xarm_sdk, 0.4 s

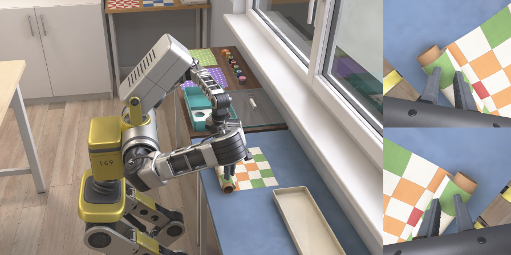R 367 -59 55, 0 0 -100, -71 -71 0, 22. L 364 129 55, 0 0 -100, 71 -71 0, 22. Base. Camera 77 -1221 1045, 11 83 -55, 99 -13 -1
right.set_servo_cartesian([366.9, -59.1, 55.2, 179.9, 0.1, -44.9])
right.set_gripper_position(169)
left.set_servo_cartesian([364.0, 129.5, 55.3, 179.8, 0.1, 45.1])
left.set_gripper_position(167)
base.move(0.0, 0.0, 0.0)

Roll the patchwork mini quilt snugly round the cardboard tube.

right.set_servo_cartesian([373.6, -58.8, 51.9, 179.9, 0.0, -44.9])
left.set_servo_cartesian([371.0, 129.8, 52.2, 179.8, 0.1, 45.1])
left.set_gripper_position(168)
